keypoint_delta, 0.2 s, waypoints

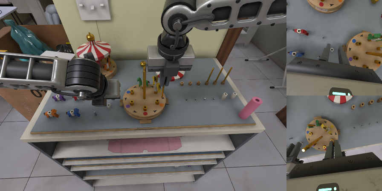R 66 297 325, 0 98 18, 100 0 5, 4. L -125 368 325, -2 87 50, 100 0 5, 26. Base. Head -2 48. Camera 432, 0 74 67, 100 0 0

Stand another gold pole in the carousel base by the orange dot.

R486501490503500500494500500 L497519496500500500500500500 B500500500 E499500
